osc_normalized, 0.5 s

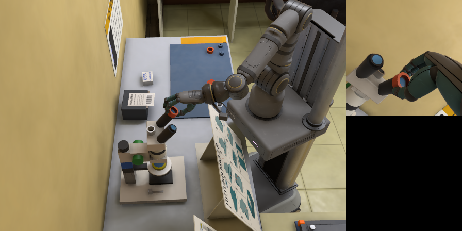R 484 37 372, 52 -25 -81, 74 -35 58, 27, tips 11 19 104, 16 58 105, 2 60 105. Base. Camera 792 702 1225, -27 -59 -76, -89 45 -3

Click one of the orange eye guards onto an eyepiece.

[-0.028, 0.016, 0.060, 0.000, 0.000, 0.000, 0.67, -0.026, -0.176, 0.072, -0.005, 0.118, 0.043, -0.008, 0.071, 0.021, 0.000, 0.000, 0.000]
